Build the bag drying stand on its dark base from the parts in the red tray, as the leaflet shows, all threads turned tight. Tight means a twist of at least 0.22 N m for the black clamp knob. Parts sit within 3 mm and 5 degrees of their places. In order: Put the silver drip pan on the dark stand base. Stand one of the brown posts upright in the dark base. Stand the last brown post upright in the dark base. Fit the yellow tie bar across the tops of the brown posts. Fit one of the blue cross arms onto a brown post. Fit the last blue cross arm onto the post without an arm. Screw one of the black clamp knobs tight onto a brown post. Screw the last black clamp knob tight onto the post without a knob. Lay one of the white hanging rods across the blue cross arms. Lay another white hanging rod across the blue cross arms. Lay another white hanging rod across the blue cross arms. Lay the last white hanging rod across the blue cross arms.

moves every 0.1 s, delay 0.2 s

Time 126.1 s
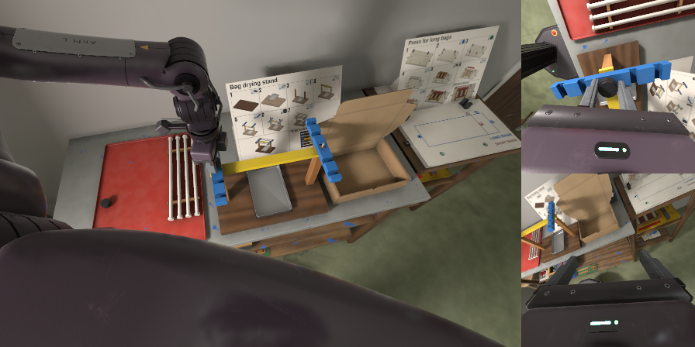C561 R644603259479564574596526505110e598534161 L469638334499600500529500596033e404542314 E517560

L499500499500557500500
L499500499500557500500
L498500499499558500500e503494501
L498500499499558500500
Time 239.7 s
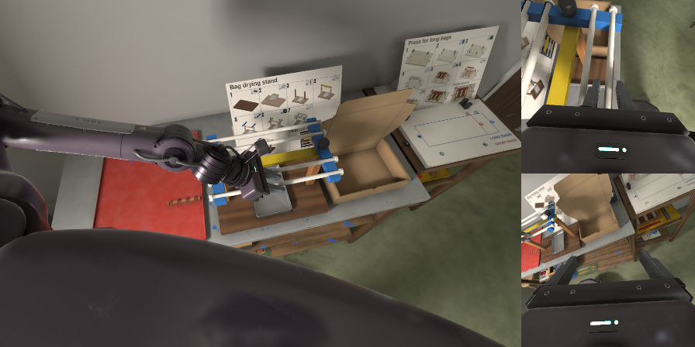C561 R644604260479564574596526505110e599534161 L513642321569571515522500402028e395564305 E517560

L490476498
L490467497
L492463497
L495462498
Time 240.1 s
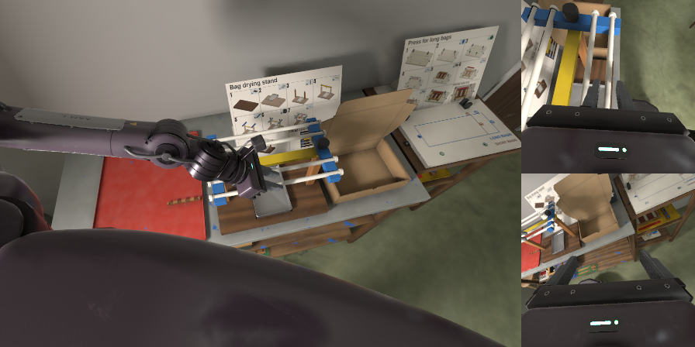C561 R644604260479564574596526505110e598534161 L510634320569571516522500402028e390559301 E517560

L498467499
L499476500
L499486500
L499494500
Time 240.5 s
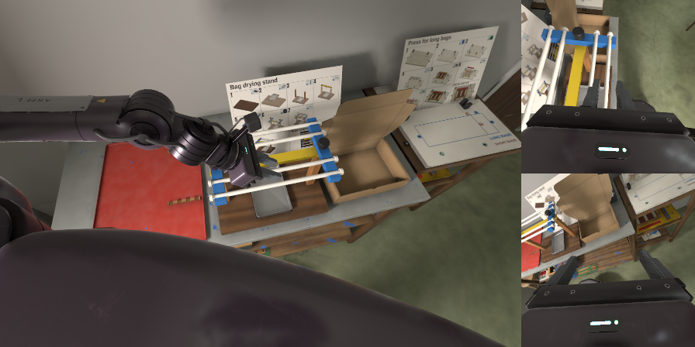C561 R644604260479564574596526505110e599534161 L509619320569571516522500402028e388554299 E517560

L499498499500500500500
hold
hold
hold
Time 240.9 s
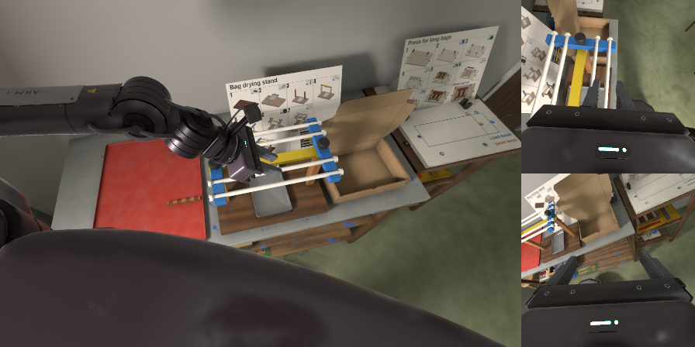C561 R644604260479564574596526505110e599534161 L509617320569571515522500402028e388554299 E517560

hold
hold
hold
hold
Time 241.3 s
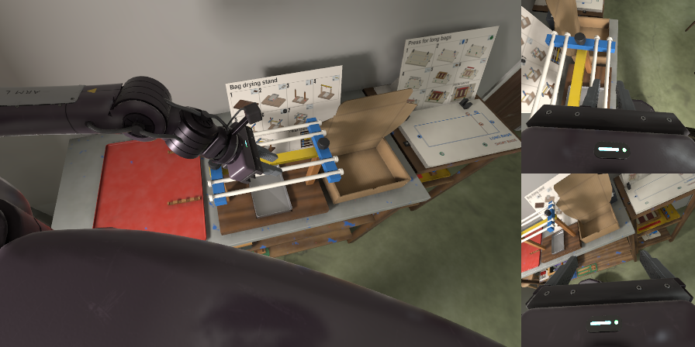C561 R644604260479564574596526505110e599534161 L509617320569571515522500402028e388554299 E517560

hold
hold
hold
hold
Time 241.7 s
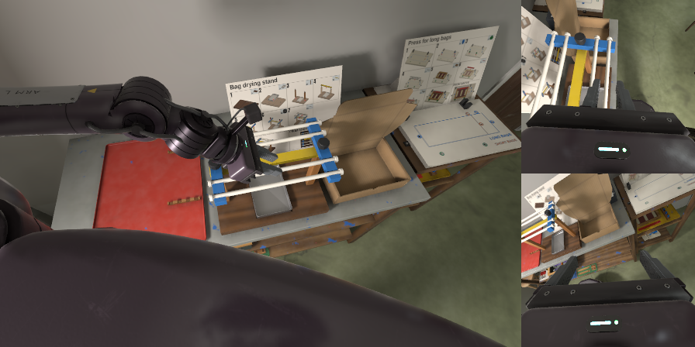C561 R644604260479564574596526505110e599534161 L509617320569571515522500402028e388554299 E517560

done
